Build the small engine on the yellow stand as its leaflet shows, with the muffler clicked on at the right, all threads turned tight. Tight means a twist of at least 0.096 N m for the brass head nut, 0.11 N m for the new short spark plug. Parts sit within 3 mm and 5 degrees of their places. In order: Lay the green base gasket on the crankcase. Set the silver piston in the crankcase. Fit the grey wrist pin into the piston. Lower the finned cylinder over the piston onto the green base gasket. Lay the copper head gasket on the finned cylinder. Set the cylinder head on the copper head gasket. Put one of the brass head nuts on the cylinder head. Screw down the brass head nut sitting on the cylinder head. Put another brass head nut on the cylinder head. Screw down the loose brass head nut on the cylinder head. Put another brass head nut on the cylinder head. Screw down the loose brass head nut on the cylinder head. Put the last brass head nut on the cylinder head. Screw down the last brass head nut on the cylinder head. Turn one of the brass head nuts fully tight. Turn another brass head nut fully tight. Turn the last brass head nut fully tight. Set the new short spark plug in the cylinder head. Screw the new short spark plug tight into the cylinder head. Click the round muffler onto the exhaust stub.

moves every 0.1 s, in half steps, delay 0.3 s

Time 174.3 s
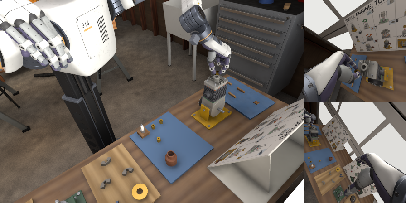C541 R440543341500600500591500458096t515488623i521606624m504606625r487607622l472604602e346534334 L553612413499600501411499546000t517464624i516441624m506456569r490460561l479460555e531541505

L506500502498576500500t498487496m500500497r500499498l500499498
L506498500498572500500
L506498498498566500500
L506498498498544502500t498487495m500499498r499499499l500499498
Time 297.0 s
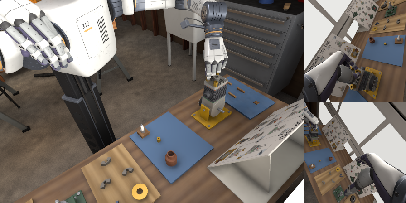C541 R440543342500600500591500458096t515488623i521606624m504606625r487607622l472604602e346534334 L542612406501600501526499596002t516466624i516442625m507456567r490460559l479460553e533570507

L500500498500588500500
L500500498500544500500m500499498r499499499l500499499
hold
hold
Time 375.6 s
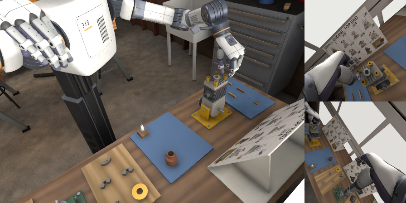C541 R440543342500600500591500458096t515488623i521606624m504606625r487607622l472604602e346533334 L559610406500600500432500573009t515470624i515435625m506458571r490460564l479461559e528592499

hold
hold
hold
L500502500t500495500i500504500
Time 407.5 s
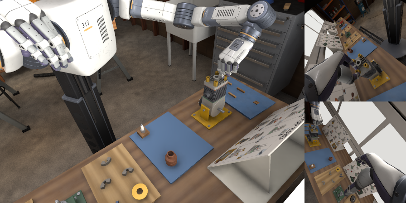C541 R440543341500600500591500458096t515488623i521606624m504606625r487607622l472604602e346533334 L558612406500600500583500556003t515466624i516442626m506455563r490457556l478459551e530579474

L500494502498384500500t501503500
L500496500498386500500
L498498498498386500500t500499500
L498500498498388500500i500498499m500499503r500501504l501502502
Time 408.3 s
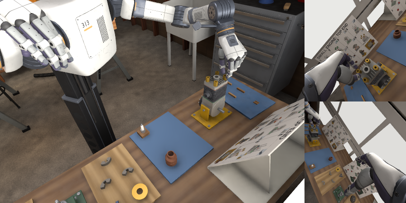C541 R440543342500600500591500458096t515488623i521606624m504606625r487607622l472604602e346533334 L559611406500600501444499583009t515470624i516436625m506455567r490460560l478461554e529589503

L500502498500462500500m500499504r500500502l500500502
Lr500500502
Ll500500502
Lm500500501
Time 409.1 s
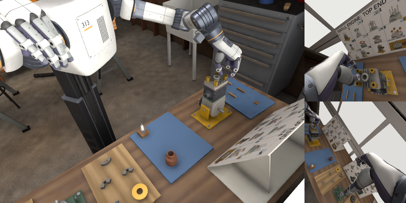C541 R440543342500600500591500458096t515488623i521606624m504606625r487607622l472604602e346533334 L559612406500600500413500549009t515470624i516436625m506456574r490460566l478461559e529591496

L500504502t500501500i500505500
L500502502500504500500
L500500500500506500500t500497499i500502499
L500500500500524500500t500491498i501507497m500500498r500500498l500500499
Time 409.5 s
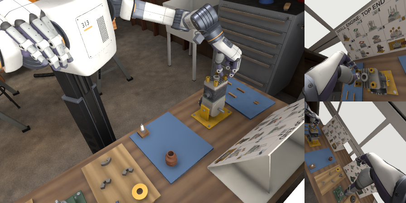C541 R440543342500600500591500458096t515488623i521606624m504606625r487607622l472604602e346533334 L559612406500600500414500551004t515468624i516440626m506456574r490460566l479461559e528591497

L498502500500564500500t501486496i502512495m500500497r500500497l500500497
L500500502500596500500t501486496i502513495m500500497r500500497
L500500502500608502500m500500497r500500497l501499497
L500500500500610502500i502514495m500500497r500500497
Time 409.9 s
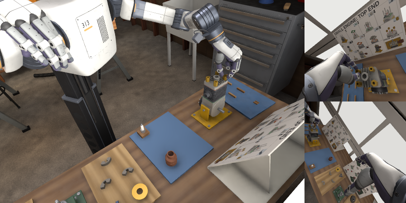C541 R440543341500600500591500458096t515488623i521606624m504606625r487607622l472604602e346533334 L559612406500600501433499575002t515466624i516441625m507456572r490460564l479460557e528591500

L500500500498612500500m500500497r500500497l501499498
L500500500498612500500m500500497r500500497l500500498
L500500500498614502500
L502500500500614502500m500500497r500499497l500500498
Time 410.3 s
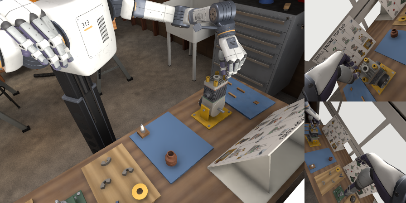C541 R440543341500600500591500458096t515488623i521606624m504606625r487607622l472604602e346533334 L559612406500600501505499600002t515465624i516441625m507456568r490460560l479459554e529588501

L500500500500616500500
L500500500500604500500m500500497l500499498
L500498500500566500500
L500498500500526500500m500499498r499499499
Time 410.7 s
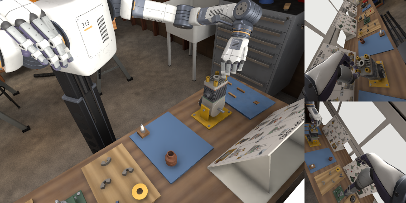C541 R440543341500600500591500458096t515488623i521606624m504606625r487607622l472604602e346533334 L559613406500600500568500573002t515465624i516441625m507456565r490459557l479459552e530582483

hold
hold
Li502513495r500498499
Lt502488496r500499500
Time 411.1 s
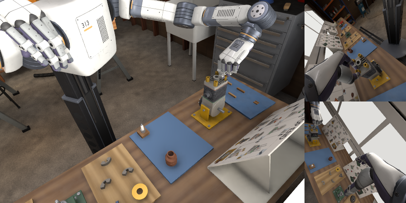C541 R440543342500600500591500458096t515488623i521606624m504606625r487607622l472604602e346533334 L559612406499600500587501550002t515466624i516442625m507455563r490459556l478459551e530578473

L500498500500498498500t501494498i501506498
L502498502500494498500t499500500i500499500r500501500
L502496502500466500500t500502500i500497500r500501500
L502492500500424500500t500503500i500497500
L500492502500394500500e505542612
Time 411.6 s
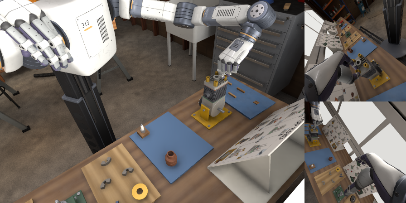C541 R440543341500600500591500458096t515488623i521606624m504606625r487607622l472604602e346533334 L559612406500600501585500553004t515466624i516440625m507455563r490458556l478459551e530578474

L500494504500384500500m500500501l500500501
L498498502498382500500t500501500m500499503r500501502l501502503
L498500498498388500500t500501500i499499500m500502506r500501506l501502505e488530568
L498500496498390500500m500502508l500501503e487532538
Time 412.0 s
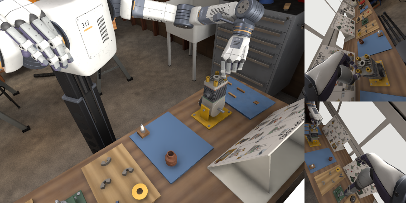C541 R440543342500600500591500458096t515488623i521606624m504606625r487607622l472604602e346533334 L559611406500600502537499593008t515469624i516438625m507455563r490459556l478459551e531585493

L500500498500390500500l500500502
L500504498500386500500m499499503r500500502l500500502
L500506500500384500500m499500502r500500502
L500506498500404498500m500500502r500500502l500500502
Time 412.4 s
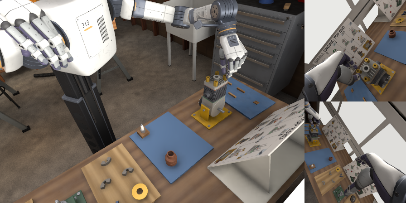C541 R440543341500600500591500458096t515488623i521606624m504606625r487607622l472604602e346533334 L559611406500600501451499587008t515470624i515436625m507457571r490460562l478460556e528590502

L500504498500448498500m500500502r500500502
Lr500500502l501500502
hold
L502500502
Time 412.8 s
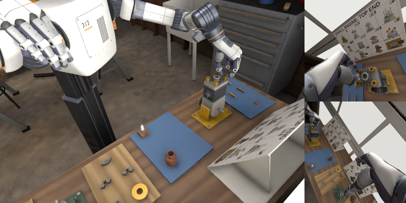C541 R440543341500600500591500458096t515488623i521606624m504606625r487607622l472604602e346533334 L559612405501600500413501550008t515470624i515436625m506456574r490460565l478460558e528592496

Lt500496500i500505500
L500504500
Lt500496500i500505500
L498504500500502502500t501501500i501505500
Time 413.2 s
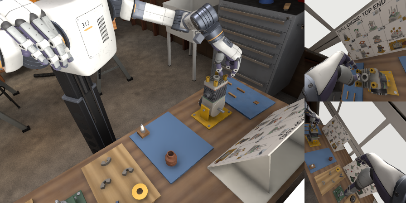C541 R440543342500600500591500458096t515488623i521606624m504606625r487607622l472604602e346533334 L559612406500600500413500550007t515469624i515437625m506456574r490460566l479461559e528592496

L500502502500504502500t501498499i501503499
L500502502500508500500t501492498i501508497m500500499r500500499l500500499
L500502500500528500500t501487496i502513495m500500497r500500497l500500497
L498500500500568500500t501486496i502514495
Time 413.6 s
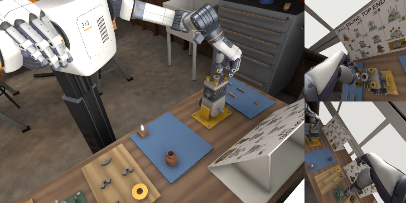C541 R440543341500600500591500458096t515488623i521606624m504606625r487607622l472604602e346533334 L559612406499600500414500552004t515467624i516441626m506456574r490460566l479461559e528592497

L500500500500598500500m500500497r500500497l501500497
L500500502500612500500m500500497r500500497
L500500500500612502500t501488496m500500497l501499498
L500500500498610502500m500500497r500500497l500500498
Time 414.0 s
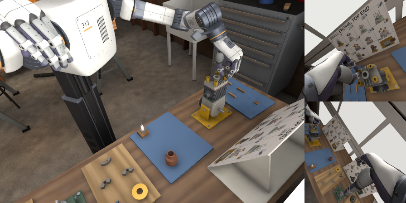C541 R440543341500600500591500458096t515488623i521606624m504606625r487607622l472604602e346533334 L559612406500600501442499581002t515466624i516442625m506456571r490460563l479461556e528591502

L500500500498612502500
L500500500498614500500m500500497r500499497l500500498
L500500500500616500500
L500500500500614500500m500500497l500499498
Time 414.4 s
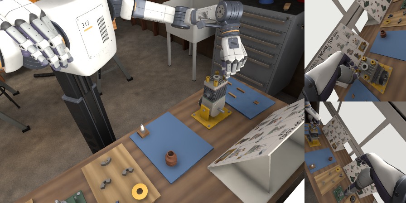C541 R440543341500600500591500458096t515488623i521606624m504606625r487607622l472604602e346533334 L559612406499600501526499597002t515465624i516441626m506456567r490460559l479460553e529588497

L500500500500602500500m500500497r499499498
L500500502498562500500
L500500502500522500500
Lt501487496m500499499r500498499l500499500
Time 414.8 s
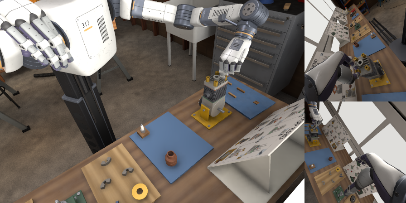C541 R440543341500600500591500458096t515488623i521606624m504606625r487607622l472604602e346533334 L559612406500600500581500558002t515466624i516442625m506455564r490459557l478459551e530580476

hold
Lt501492498i502509497r500499500
L502498502500494498500t500498499i500502499m500501500r500501500l500501500
L502496502500478498500t501502500i500499500
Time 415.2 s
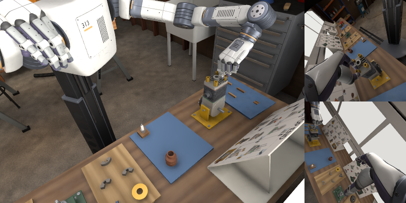C541 R440543341500600500591500458096t515488623i521606624m504606625r487607622l472604602e346533334 L558612406499600500587501550003t515466624i516442625m507455562r490457556l478458551e530578473

L502494502500440500500t500504500i499497500
L502492502500404500500e505542598
L502494504500386500500t500501500e501542608
L500494502500384500500
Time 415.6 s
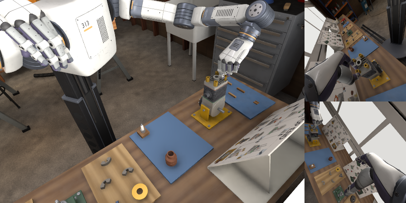C541 R440543341500600500591500458096t515488623i521606624m504606625r487607622l472604602e346533334 L559612406500600501570499572007t515469624i515439626m507456562r490458556l478459551e530581479

L498498500498386500500
L498500496498390498500e489528552
L498502498498388498500i500498499m500502503r500502503l501500503e487530524
L500502498500388500500t500501501i500498500m500501507r500502506l501501503
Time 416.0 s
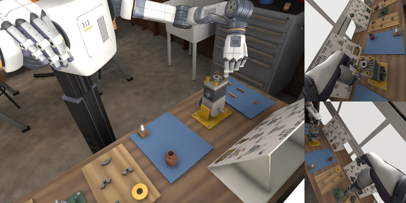C541 R440543342500600500591500458096t515488623i521606624m504606625r487607622l472604602e346533334 L559611406500600501496499600007t515469624i515438626m507456562r490458556l478459551e530588498

L500504500500386500500m500500505r500501505l501501506
L500506498500390500500t500501500m500499507r500500503l500500504
L500504498500428498500r500500502l500500503
L500504498500470500500m499500505r500500502l500500502
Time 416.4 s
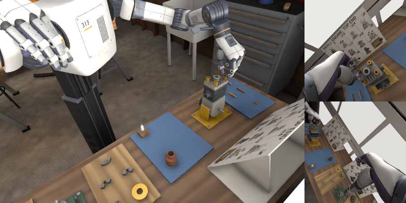C541 R440543342500600500591500458096t515488623i521606624m504606625r487607622l472604602e346533334 L559611406500600501434499575009t515470625i515436626m507457568r490460561l478460555e528592500

Lr500500502
L502502502r500500502
Lt500496500i500506500r500500503l501501501
L500502500502502500500r500500502
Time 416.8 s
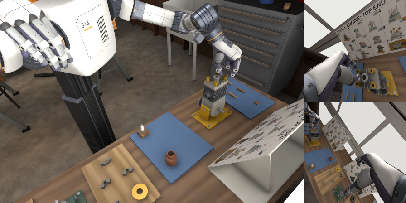C541 R440543341500600500591500458096t515488623i521606624m504606625r487607622l472604602e346533334 L559612406500600500413500550009t515470624i515436626m506457574r490460564l478460558e527594495

L500504500t500496500i500506499
L500504500500502500500t500501500i501506500
L500504502500504500500t501497499i501505499
L498502502500506500500t501491498i501509497m500500498r500499498l500499498
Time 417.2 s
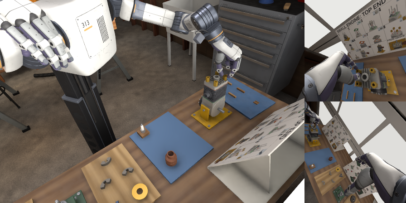C541 R440543341500600500591500458096t515488623i521606624m504606625r487607622l472604602e346533334 L559612406500600501414500550004t515468624i516441626m506457574r490460566l479461559e528593495

L498502500500514500500t501486496i502514494m501500497r500500497l501500497
L498502500500550500500r500500497l501500497
L498502500500590502500t501486495i503515494m500500497r500500497l501500497
L500500502500610502500m500500497r500500497
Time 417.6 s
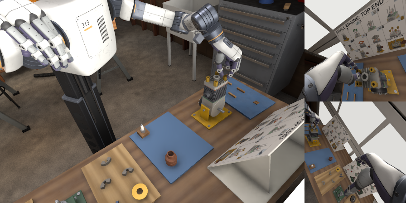C541 R440543341500600500591500458096t515488623i521606624m504606625r487607622l472604602e346533334 L559612406500600500416500555002t515466624i516442626m506456572r490460564l479461558e527594497

L500500500500610500500t502487496m500500497r500500497l500500498
L500500500498610500500m500500497r500500497l500500498
L500500500498610502500
L500500500500612502500m500500497r500499497l500499498
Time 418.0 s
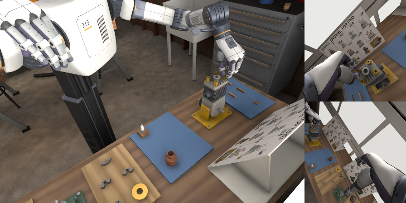C541 R440543342500600500591500458096t515488623i521606624m504606625r487607622l472604602e346533334 L559613406500600501479499598001t515465624i517441626m507456568r490460560l479461554e528591501

L500500500500616502500
L500500502500618500500t502488496m500500497
L500500502498612500500
L500500502500580500500m500499498r499499499l500499499
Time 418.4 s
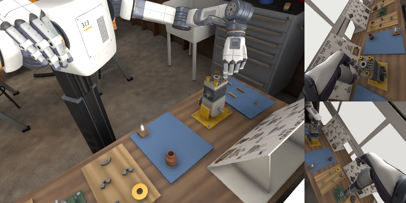C541 R440543341500600500591500458096t515488623i521606624m504606625r487607622l472604602e346533334 L559613406500600501555500583001t515465624i517441626m507456565r490459557l479460552e530586489

L500500502500534500500
L500500504500508500500
Lr500498499l500499500
hold
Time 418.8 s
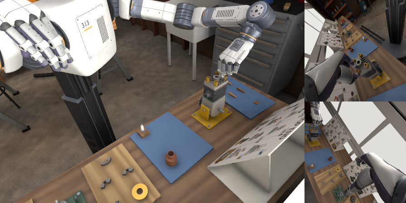C541 R440543341500600500591500458096t515488623i521606624m504606625r487607622l472604602e346533334 L559613405500600500586500550002t515466624i517442626m507455563r490459556l478459551e529578473

Lt503489497i502514496
L502498502502496500500t501496499i500506499r500501500
L502498502500490500500t500501500i500499500l500501500
L502496502500456498500t500503500i500497499
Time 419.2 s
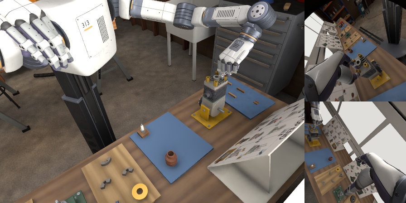C541 R440543341500600500591500458096t515488623i521606624m504606625r487607622l472604602e346533334 L559612405500600500587500550002t515466624i517442626m507455563r490457556l478458551e529578473

L502494502500414498500t500503500i500497499
L502492504500388498500e503548612
L500492504500382500500e497538608
L498496500498386500500
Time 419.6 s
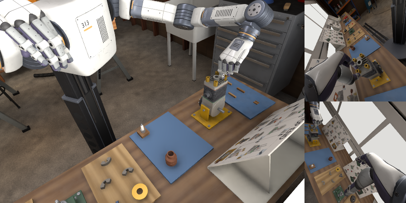C541 R440543341500600500591500458096t515488623i521606624m504606625r487607622l472604602e346533334 L559612406500600501560499580007t514469624i516438625m507455563r490458556l478459551e530583482

L498498498498388500500
L498500496498388498500i499499500m500501504r500501502l500500502
L498502498500390500500r500501506l501501503
L500504498498388500500m500502505r500501505l501502506
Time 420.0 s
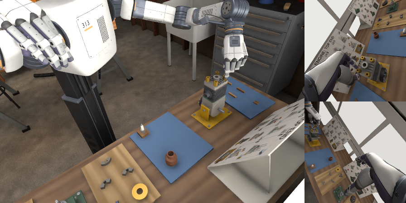C541 R440543342500600500591500458096t515488623i521606624m504606625r487607622l472604602e346533334 L559611406500600501484499599008t514469624i516437625m507455563r490458556l478459551e529589500

L502506498500384500500t501501501m500500506
L500504498500412498500r500500502l500500503
L500502498500456498500m500499504r500500502l500500502
Lr500500502
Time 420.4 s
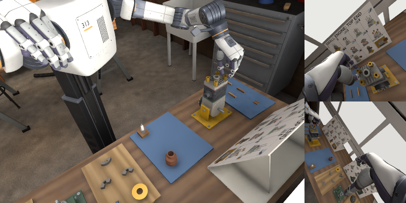C541 R440543342500600500591500458096t515488623i521606624m504606625r487607622l472604602e346533334 L559612406499600500419499559008t515470624i515436626m507457570r490459561l478461557e528591499

Lm499500502r500500502l501500502
Lr500500502
Lm500500501r500500502
Lt500493500i500505500m500500501
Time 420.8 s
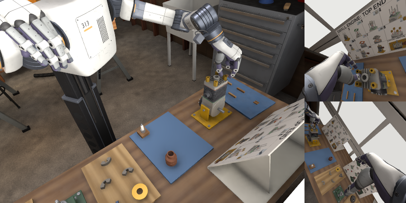C541 R440543342500600500591500458096t515488623i521606624m504606625r487607622l472604602e346533334 L559612406500600500413500550009t515470625i515436626m506457573r490459564l479461559e528592496

L500502498
L500504500500502500500t500493500i501506500
L500504500t500499499i501506500
L500504500500504502500t500495498i500503499
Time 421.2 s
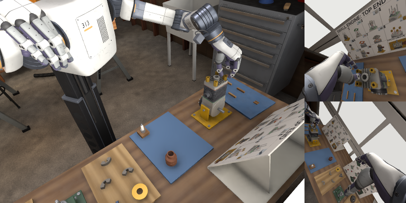C541 R440543341500600500591500458096t515488623i521606624m504606625r487607622l472604602e346533334 L559612406500600501413500550004t515467625i515440626m506457574r490460566l479461560e528592496

L500504500500506502500t501489497i501508497m500500499r500500499l500500499
L500502500500518500500t502484495i502512495m500500497r500500497l500500497
L500502500500556500500t502482494i503514494
L500502500500592500500m500500497r500500497l501500497
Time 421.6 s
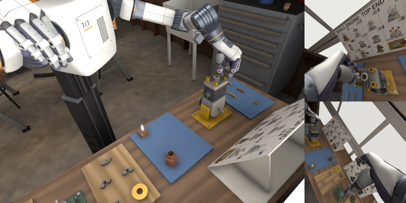C541 R440543341500600500591500458096t515488623i521606624m504606625r487607622l472604602e346533334 L559612406499600500415499553002t515466625i516441626m506456574r490460565l479461559e528592497

L502500500498608500500t502484495i502515495m500500497r500500497l501499498
L502500500498610500500m500500497l501499498
L502500498500612500500i502515495m500500497r500500497l500500498
L500502498500610500500
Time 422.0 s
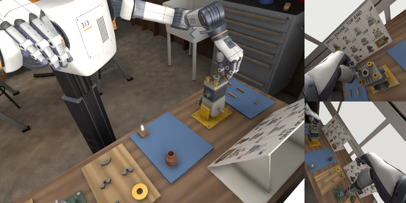C541 R440543342500600500591500458096t515488623i521606624m504606625r487607622l472604602e346533334 L559613406500600501463499593001t515464625i516441625m506456570r490460561l479460555e528591502

L500502498500612502500m500500497r500499497l500500498
L500502500500614502500
L500502500500616500500m500500497l500499498
L500500500500610500500
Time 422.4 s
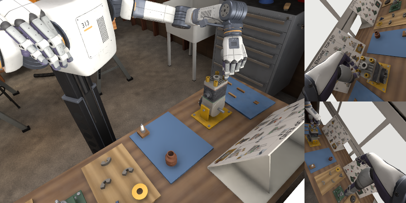C541 R440543342500600500591500458096t515488623i521606624m504606625r487607622l472604602e346533334 L559613406500600501530499596001t515464625i516441626m506456567r490459558l479460553e530587494

L498500500500576500500m500499498r499499499l500499499
L498500500500532500500
L500500502500506500500
hold
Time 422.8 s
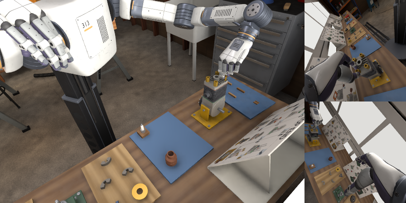C541 R440543341500600500591500458096t515488623i521606624m504606625r487607622l472604602e346533334 L559612406500600500585500552001t515465625i516441626m506456564r490458557l478459552e530578474

hold
L500500500500496498500t502487496i502512496m500500499r500499499
L502498500500484498500t501495499i501505499
L502494502500448500500t500501500i500499500m500500501r500501500
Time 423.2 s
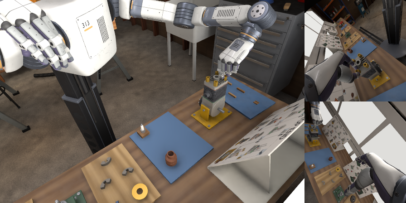C541 R440543341500600500591500458096t515488623i521606624m504606625r487607622l472604602e346533334 L559612406499600500587500550002t514465625i516441626m506455563r490458556l478459551e530578473

L502492502500410500500t500503500i499497500m500500501r500501500e507538596
L500492502500388500500t500505500i499496500
L500494502500384500500t500505499i499496499m500502503r500501504l500501503
L498498500498384500500i499497499m500500504
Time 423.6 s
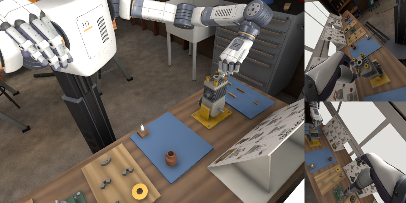C541 R440543341500600500591500458096t515488623i521606624m504606625r487607622l472604602e346533334 L559612406500600501565499576005t514466625i516439626m506455564r490458556l478459551e531583484

L498500498498386498500t501501500i500499500m500500505r500501507l501503504e488528560
L498502498500390500500i500501500m500500504l501501505e487530528
L500500498500390500500r500500504
L500502498500386500500t500499500m500500502r500500502
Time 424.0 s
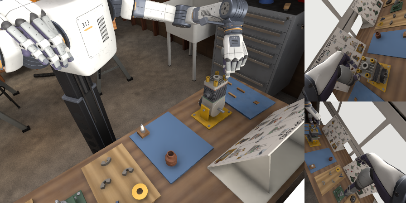C541 R440543342500600500591500458096t515488623i521606624m504606625r487607622l472604602e346533334 L559611406500600501490499599011t515471624i515435625m506456568r490460561l478460555e529589501

L500506498500388498500m500500502r500500502l500500502
L500506498500420498500m500500502
L502502498500464500500m500500502
Lm500500502
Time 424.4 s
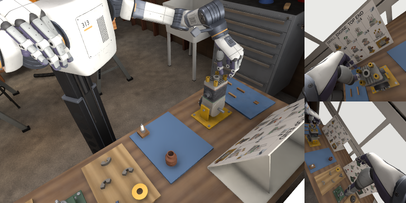C541 R440543342500600500591500458096t515488623i521606624m504606625r487607622l472604602e346533334 L559612406500600500422499563009t515471625i515436625m506456571r490460565l479461559e528592498

Lm500500502
hold
hold
L498504500t500494500i500504500
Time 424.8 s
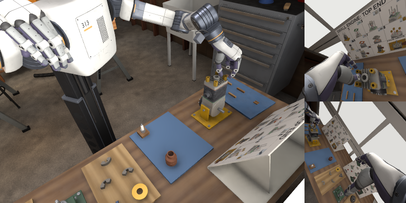C541 R440543342500600500591500458096t515488623i521606624m504606625r487607622l472604602e346533334 L559612406500600500413500550009t515470625i515436625m507457574r490460566l478461560e528593496

L498506500500502498500
Lt500494500i500505500
L500502502500504500500t500500499i501505500
L500500500500506500500t500497499i500501500
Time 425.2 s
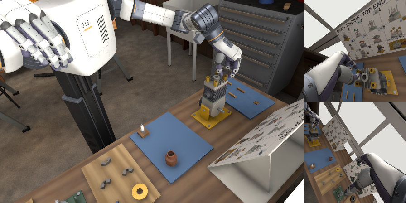C541 R440543341500600500591500458096t515488623i521606624m504606625r487607622l472604602e346533334 L559612406500600500414500550004t515467625i515439625m507456574r490460566l478461560e528593496

L502502500500514500500t501487496i502511496m500500499r500500499l501500499
L500502500500548502500t502476491i503520491m500500497r500500497l501500497
L500500500502584502500t503470487i505526487
L500500502500604500500m500500497r500500497l501500497
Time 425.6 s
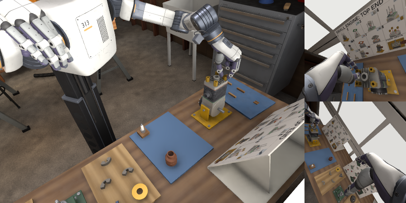C541 R440543341500600500591500458096t515488623i521606624m504606625r487607622l472604602e346533334 L559613406500600500418500558002t515466625i516442625m507456573r490460566l479461559e528593497

L502500500498604500500t503472488m500500497r500500497l501500497
L502498500498580500500m500500497
L500498500498554500500m500500497r500500497l500500498
L500498500500540500500
